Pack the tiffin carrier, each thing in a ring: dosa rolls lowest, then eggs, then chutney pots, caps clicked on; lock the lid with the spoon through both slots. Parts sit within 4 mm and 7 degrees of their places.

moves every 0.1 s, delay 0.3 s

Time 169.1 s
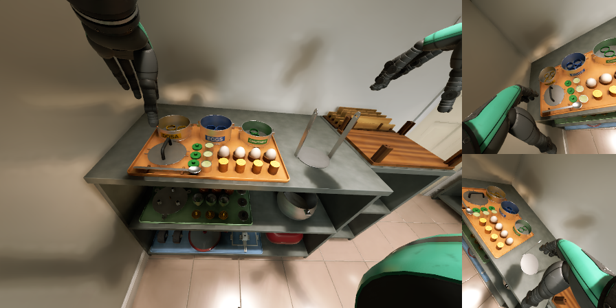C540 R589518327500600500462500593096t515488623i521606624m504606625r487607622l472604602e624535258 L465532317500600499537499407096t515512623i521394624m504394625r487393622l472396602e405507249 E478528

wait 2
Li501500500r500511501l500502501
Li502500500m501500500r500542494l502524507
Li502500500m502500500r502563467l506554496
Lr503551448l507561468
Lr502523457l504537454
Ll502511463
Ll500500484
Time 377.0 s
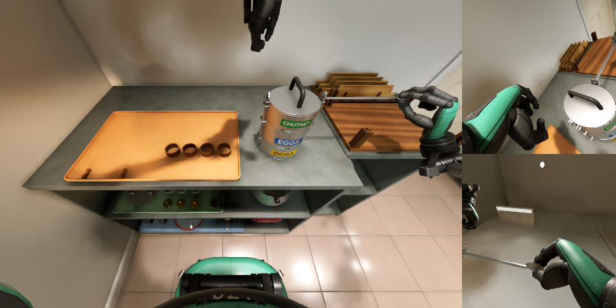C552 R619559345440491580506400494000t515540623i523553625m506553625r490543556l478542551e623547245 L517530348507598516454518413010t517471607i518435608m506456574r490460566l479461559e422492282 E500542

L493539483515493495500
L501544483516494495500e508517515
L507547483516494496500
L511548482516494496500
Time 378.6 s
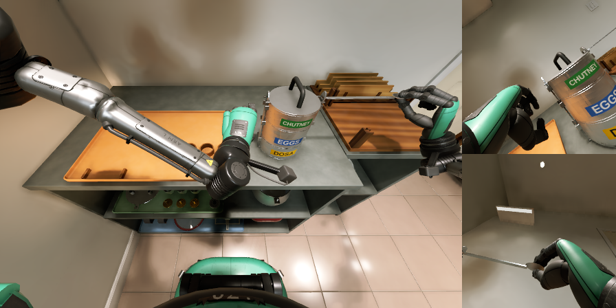C552 R619558345440491580506400494000t515540623i523553625m506553625r490543556l478542551e623547245 L511573330513571569487571430010t517471607i518435608m506456574r490460566l479461559e429513293 E500542

R494499499
R493500499
R494500500
R496499500
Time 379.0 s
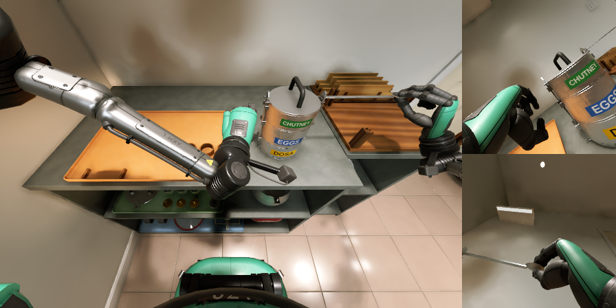C552 R618558345440491580506400494000t515540623i523553625m506553625r490543556l478542551e623546244 L511573330513571569487571430010t517471607i518435608m506456574r490460566l479461559e429513293 E500542

hold
hold
hold
hold
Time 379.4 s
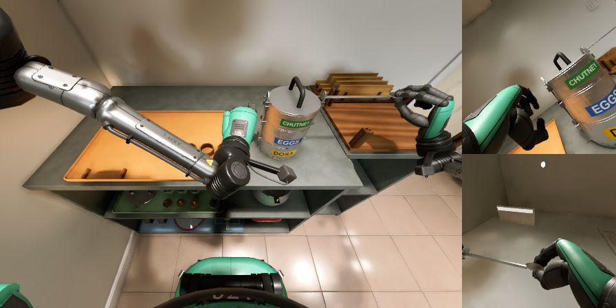C552 R616558345440491580506400494000t515540623i523553625m506553625r490543556l478542551e624546243 L511573330513571569487571430010t517471607i518435608m506456574r490460566l479461559e429513293 E500542

R489500500
R478500500
R472500500
R471499499t507548466m497471478
R470499499
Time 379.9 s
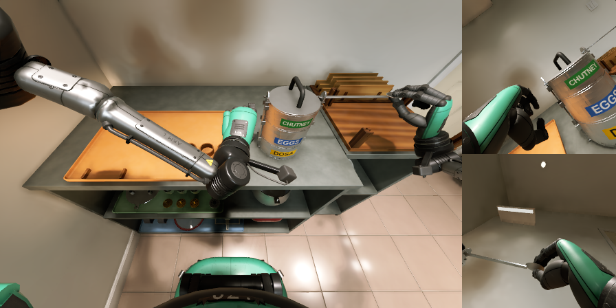C552 R614558345440491580506400494000t515540623i523553625m506553625r490543556l478542551e624546243 L511573330513571569487570430010t517471607i518435608m506456574r490460566l479461559e429513293 E500542

R470499500
R471500500
R470500500
R470500500500500500500
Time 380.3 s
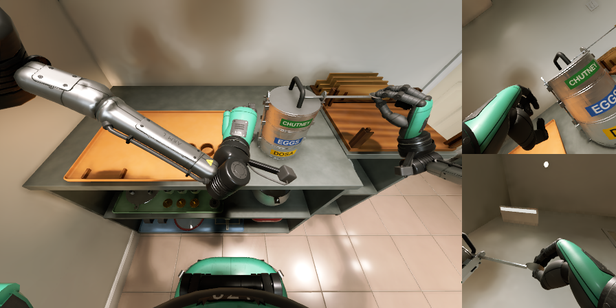C552 R601558345440491580506400494000t515539623i523553625m506553625r490543556l478542551e625544241 L511573330513571569487571430010t517471607i518435608m506456574r490460566l479461559e429513293 E500542

R471499500
R473499499
R476499499
R485500500
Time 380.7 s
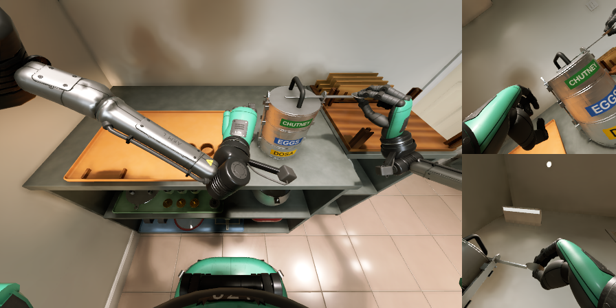C552 R589558345441491580506400494000t515539623i523553625m506553625r490543556l478542551e625545241 L511573330513571569487571430010t517471607i518435608m506456574r490460566l479461559e429513293 E500542

hold
hold
hold
hold
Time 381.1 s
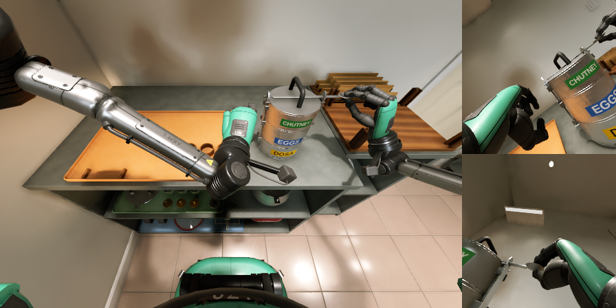C552 R581558345441491580506400494000t515539623i523553625m506553625r490543556l478542551e624545241 L511573330513571569487571430010t517471607i518435608m506456574r490460566l479461559e429513293 E500542

R497500499
R495500499
R493501500e499499504
R493500500
R493499500
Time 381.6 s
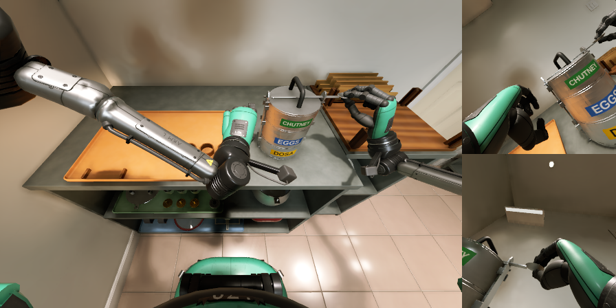C552 R580558345440491580506400494000t515539623i523553625m506553625r490543556l478542551e624546241 L511573330513571569487571430010t517471607i518435608m506456574r490460566l479461559e429513293 E500542

R494500499
hold
hold
hold
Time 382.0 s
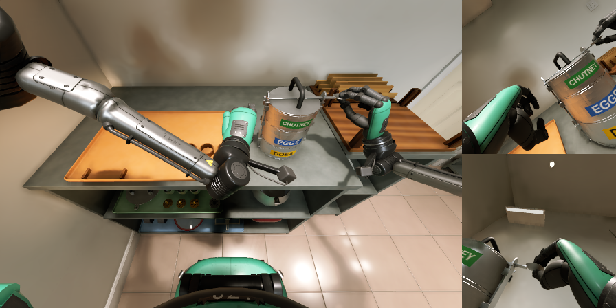C552 R578559345440491580506400494000t515539623i523553625m506553625r490543556l478542551e624546242 L511574330513571569487570430010t517471607i518435608m506456574r490460566l479461559e429513293 E500542

R496500500
R492500500500500501500
R489501500
R490501500
R494500499t507547467i493472483
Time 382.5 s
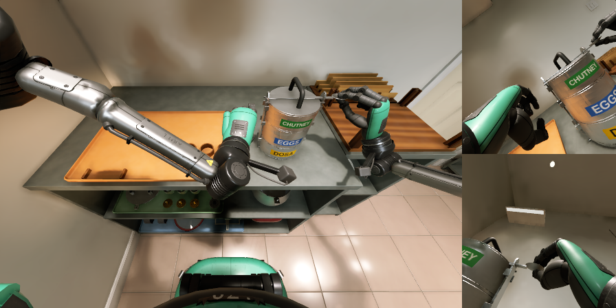C552 R577559345440491580506400494000t515539623i523553625m506553625r490543556l478542551e624546242 L511573330513571569487570430010t517471607i518435608m506456574r490460566l479461559e429513293 E500542

hold
hold
hold
Rt502527487i497485493m499484490
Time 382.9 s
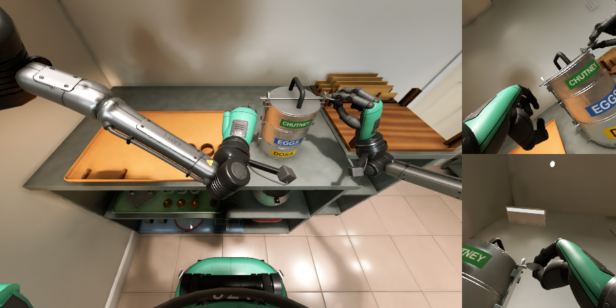C552 R573559345441491580507400494000t515539623i523553625m506553625r490543556l478542551e624547243 L511573330513571569487570430010t517471607i518435608m506456574r490460566l479461559e429513293 E500542

Rt500501500i500499500m500499500
Rt500499500i499501500m500501500
Rt501500500i498502500m501502500
Rt501500499i499502499m500502499
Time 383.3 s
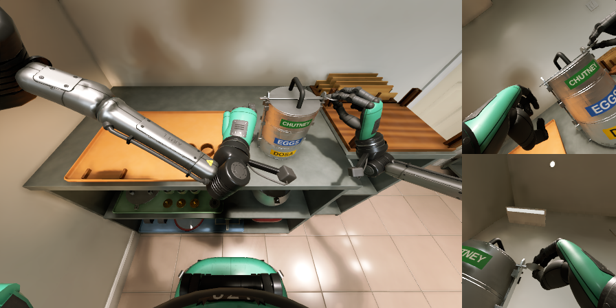C552 R573559345441491580507400494000t514538624i526552625m505553625r490543556l478542551e624547243 L511573330513571569487571430010t517471607i518435608m506456574r490460566l479461559e429513293 E500542

R499500500501500500500t501499499i499503499m500502499
Rt501493500i500509500m500509500r500498503l500498502
Rt500490500i500509501m500509500r500499503l501498503
Rt500493501i500507501r500498506l501498506
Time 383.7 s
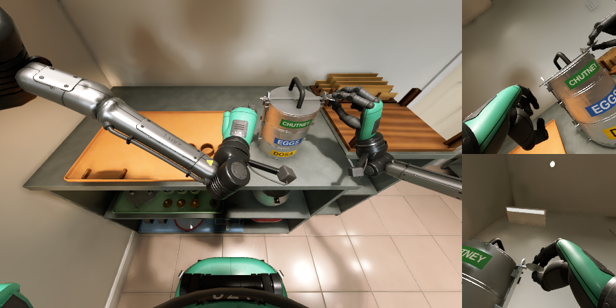C552 R573559345441491580507400494005t514536624i524555625m506556625r490543556l478542551e624547243 L511573330513571569487570430010t517471607i518435608m506456574r490460566l479461559e429513293 E500542

Rt500498501l500499505
Rr500500504
Rt500501500r500500502l500500502
Rr500500502l500500502
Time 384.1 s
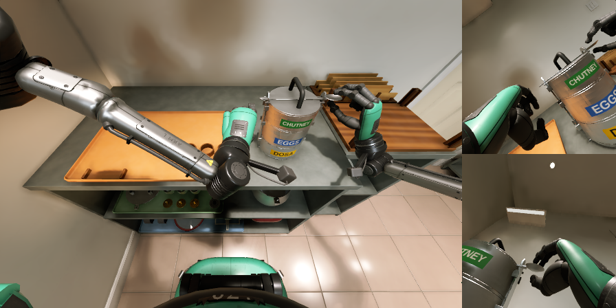C552 R573559345440490580507401493023t515527624i524565625m506565625r490541561l479539556e623547243 L511573330513571569487571430010t517471607i518435608m506456574r490460566l479461559e429513293 E500542

hold
Rr500500502
R504500496r500499501
R510501488r500499501l501500500
R516501480
R519500477
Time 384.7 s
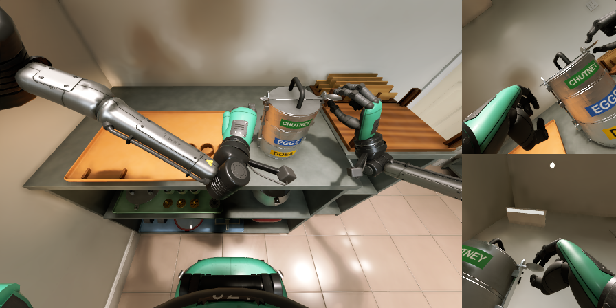C552 R573559345440490580507401493022t515528624i524565625m506565625r490541565l478539560e623547243 L511573330513571569487571430010t517471607i518435608m506456574r490460566l479461559e429513293 E500542

R523497476
R529492475
R535487474
R539484474
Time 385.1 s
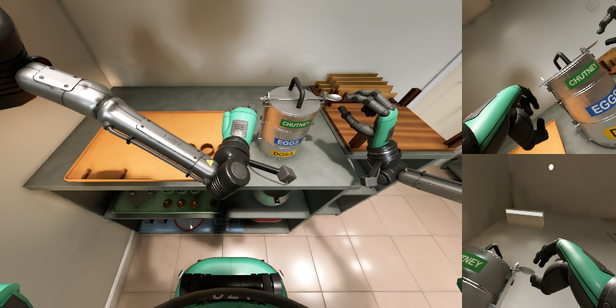C552 R579559337441490580507400493022t515528624i524565625m506565625r490540566l479539560e625543239 L511573330513571569487571430010t517471607i518435608m506456574r490460566l479461559e429513293 E500542

R536485476
R529487481
R519491488
hold
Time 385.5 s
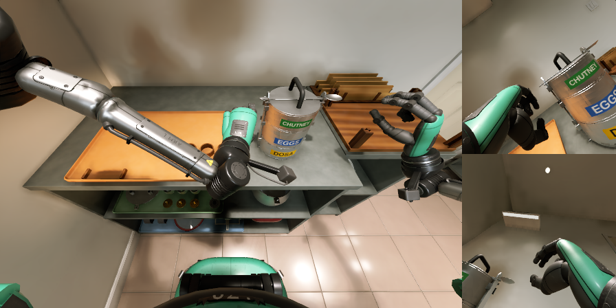C552 R594554327441490580507400493022t515528624i524565625m506565625r490540566l479539560e628535229 L511573330513571569487571430010t517471607i518435608m506456574r490460566l479461559e429513293 E500542

R502499499
hold
hold
L490495504498502501500
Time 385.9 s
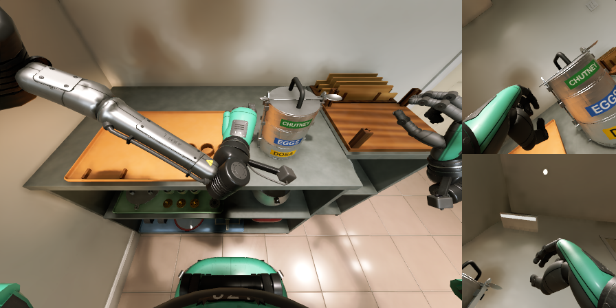C552 R601551323440490580507400493022t515528624i524565625m506565625r490540566l479539560e628530225 L511573330513571569487571430010t517471607i518435608m506456574r490460566l479461559e429513293 E500542

L480490509495504502500
L468484515491507503500e450477475
L462480518489508503500e441474465
R499500499 L459477520489509503500
L461481518488509503500e444496459
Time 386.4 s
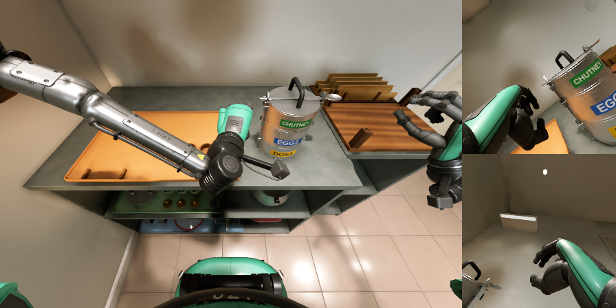C552 R601551323440490580507401493022t515528624i524565625m506565625r490540566l479539560e628530225 L507572332513573567484568429010t517471607i518435608m506456574r490460566l479461559e423511291 E500542

R500498500500500500500 L468480516491508502500e458499465
L476487511493506502500e473503476
L488494505
L496498502
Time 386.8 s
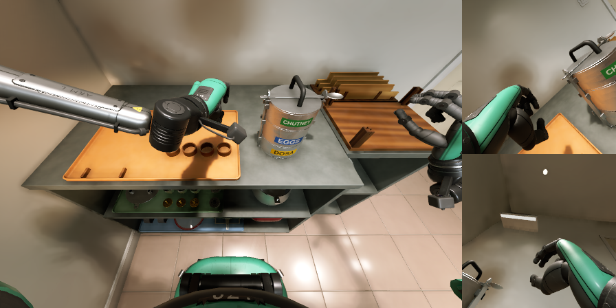C552 R600551322440490580507401493022t515528624i524565625m506565625r490540566l479539560e628529224 L492564339517583553473555421010t517471607i518435608m506456574r490460566l479461559e400503275 E500542

hold
hold
R500499500
hold
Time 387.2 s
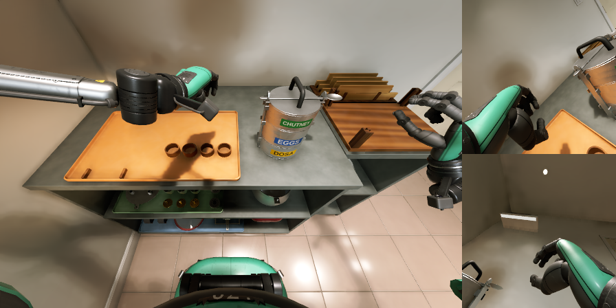C552 R600551322440490580507400493022t515528624i524565625m506565625r490540566l479539560e628529225 L486561342518587547468550420010t517471607i518435608m506456574r490460566l479461559e393504269 E500542

hold
hold
hold
L500499500
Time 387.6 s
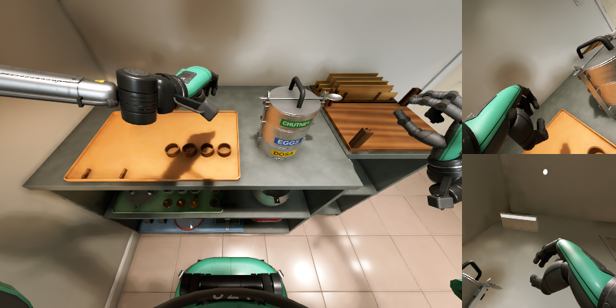C552 R601551322440490580507400493022t515528624i524565625m506565625r490540566l479539560e628529225 L486561342518587547468550420010t517471607i518435608m506456574r490460566l479461559e393504269 E500542

hold
hold
hold
hold
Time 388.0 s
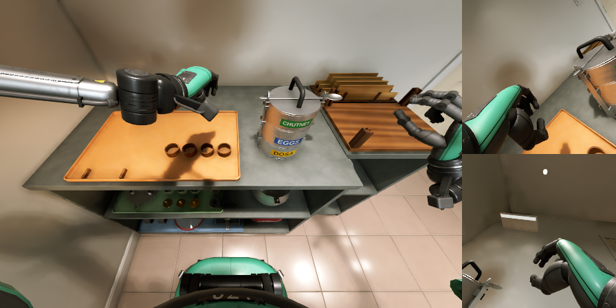C552 R601551322440490580507400493022t515528624i524565625m506565625r490540566l479539560e628529225 L486561342518587547468550420010t517471607i518435608m506456574r490460566l479461559e393504269 E500542

done
